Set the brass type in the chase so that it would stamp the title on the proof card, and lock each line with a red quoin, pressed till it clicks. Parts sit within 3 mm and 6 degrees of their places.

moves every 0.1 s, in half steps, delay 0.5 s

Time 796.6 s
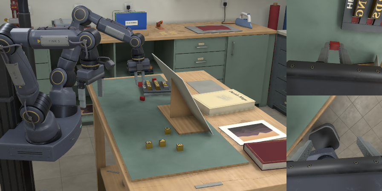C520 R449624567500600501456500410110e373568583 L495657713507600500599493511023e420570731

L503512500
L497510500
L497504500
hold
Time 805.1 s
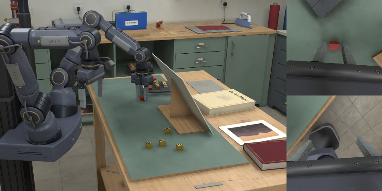C520 R450624567500600501456500410110e373569583 L497673701500600500582500442030e434576728

L498472501
L497454500
L500444503
L506446515499492498500
L515454534499478498500
L521470566498460497500
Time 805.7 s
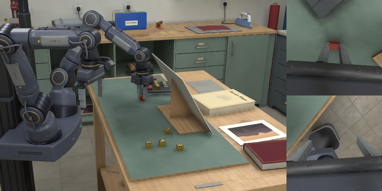C520 R450624567500600501456500410110e373569583 L497673701500600500582500442023e434576728

L528482591496446495500
L553494597497436492500
L578504584499434491500
L585510560500442493500
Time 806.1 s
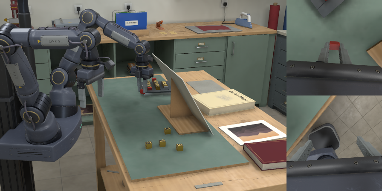C520 R450624567500600501456500410110e373569583 L497662702501600500583499443023e430574729

L570508539500454493500e550528498
L540510518501474494500
L516512508
L504514502502498499500
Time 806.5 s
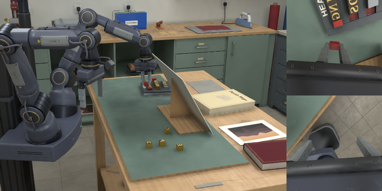C520 R449624567500600501456500410110e373569583 L504658718504600498597496476023e429574731

L498512501
hold
hold
hold
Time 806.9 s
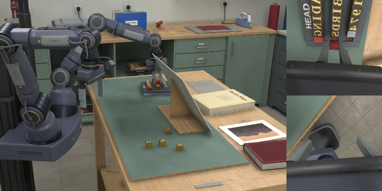C520 R450624567500600500456500410110e373568583 L519660727508600500599492509023e439580731

L498510501502500499500
L498520501
L497524500503498500500
L497518500
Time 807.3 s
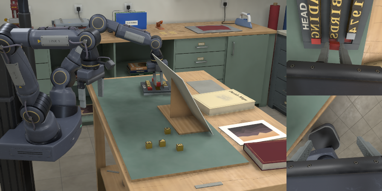C520 R450624567500600500456500410110e373568583 L520663727508600501599492510023e440580731

L494512499
L493508500
L496506501498500504500
L499508498499500508500
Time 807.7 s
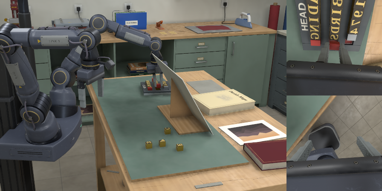C520 R450624567500600500456500410110e373568583 L520666727509600502599491510023e440580730

L500510500499502513500
L500510500499502513500
L498510501
L498516501
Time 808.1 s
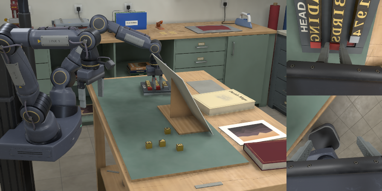C520 R450624567500600500456500410110e373568583 L519668727509600502599491510023e441581730

L498518501
L498520501
hold
hold
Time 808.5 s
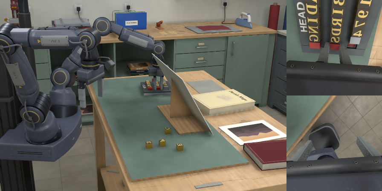C520 R450624567500600501456500410110e373568583 L519669727500600502600500510023e445584729

L498514501
L498510501
L498506501
L498504501
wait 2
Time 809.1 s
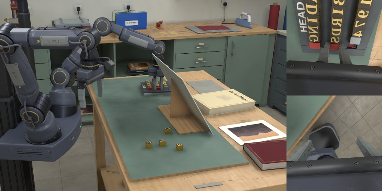C520 R449624567500600501456500410110e373568583 L519670727501600502600499510023e446584729

L498500501500500500500
L497496500
L499494498
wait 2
L499500498
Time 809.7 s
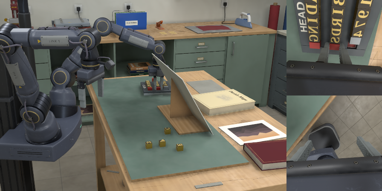C520 R450624567500600501456500410110e373568583 L519670727500600501600500510023e446584729

L499508498
L499510498
L498512501
L497508500
L497506500500500500510
L497504500500500500509
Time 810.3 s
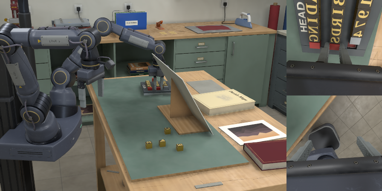C520 R450623567500600500456500410110e373568583 L519670727500600501600500510023e446584729

hold
hold
hold
hold
